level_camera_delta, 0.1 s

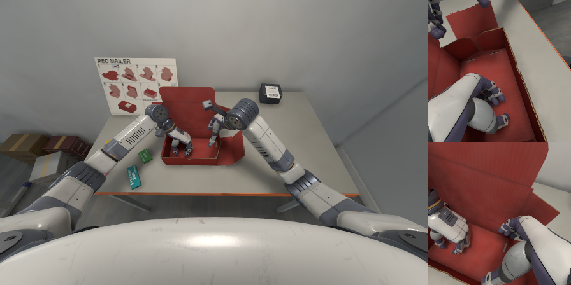R -14 483 367, -42 89 -18, 0 20 98, 90, tips 15 -6 124, 21 97 125, 4 100 125, -13 100 121, -27 100 105. L -158 600 345, -19 92 -34, -96 -24 -14, 24, tips 15 -28 125, 22 -66 125, 4 -67 125, -12 -66 121, -28 -69 109. Base. Head 0 56. Camera 1406, 0 83 56, 100 0 0

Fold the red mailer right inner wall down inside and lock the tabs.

R518497500508486501478t500513500i500488500m500487500r500488500l500490504 L499509500498500501501t500501500i500499501m500500500r496479504l500500500 B500500500 E500500
